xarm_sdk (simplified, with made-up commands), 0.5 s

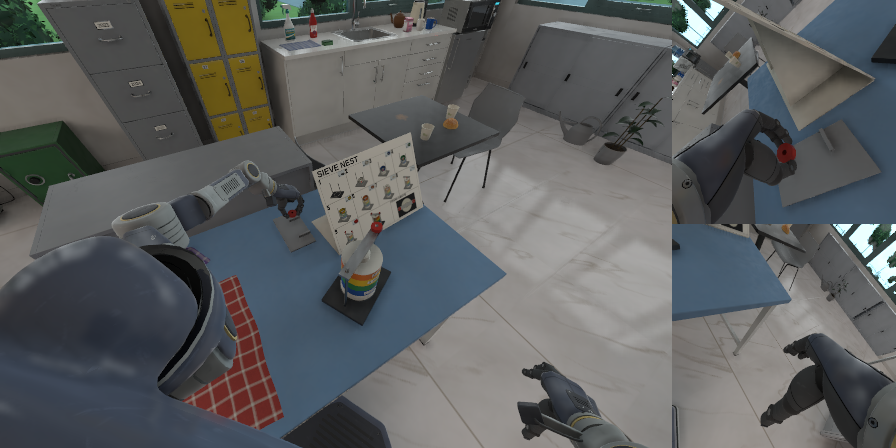R 353 -266 902, 0 1 -100, 100 0 0, 96, tips 15 -12 123, 21 102 125, 4 107 125, -12 107 122, -28 105 102. L 560 487 877, 0 0 -100, -90 43 0, 24, tips 15 -27 124, 24 -64 125, 6 -67 125, -10 -43 56, -22 -42 51. Base. Head 30 48. Camera 102 41 1511, 58 33 -75, 50 -87 0
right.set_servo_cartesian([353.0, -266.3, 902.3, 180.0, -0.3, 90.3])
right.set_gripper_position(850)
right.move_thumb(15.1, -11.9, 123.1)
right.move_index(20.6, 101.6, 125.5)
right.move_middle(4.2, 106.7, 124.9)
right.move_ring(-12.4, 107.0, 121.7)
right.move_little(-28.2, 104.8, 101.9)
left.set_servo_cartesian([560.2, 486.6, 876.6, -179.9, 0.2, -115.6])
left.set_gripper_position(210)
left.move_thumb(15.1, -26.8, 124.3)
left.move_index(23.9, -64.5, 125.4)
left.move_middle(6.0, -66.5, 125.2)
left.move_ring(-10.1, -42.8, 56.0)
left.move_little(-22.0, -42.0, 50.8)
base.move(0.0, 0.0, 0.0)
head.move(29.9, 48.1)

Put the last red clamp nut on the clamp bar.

right.set_servo_cartesian([352.5, -266.3, 902.2, 180.0, -0.4, 90.2])
right.move_thumb(15.0, -12.0, 123.4)
right.move_index(20.9, 105.7, 123.4)
right.move_ring(-12.5, 107.2, 122.1)
right.move_little(-28.2, 104.9, 101.2)
left.set_servo_cartesian([509.1, 451.0, 960.1, -180.3, 0.2, -102.3])
left.set_gripper_position(79)
left.move_thumb(16.8, -41.8, 120.2)
left.move_index(23.1, -57.4, 123.4)
left.move_middle(6.4, -59.6, 122.3)
left.move_ring(-10.1, -43.3, 55.8)
left.move_little(-21.6, -42.1, 50.6)
base.move(0.0, -0.2, 0.0)
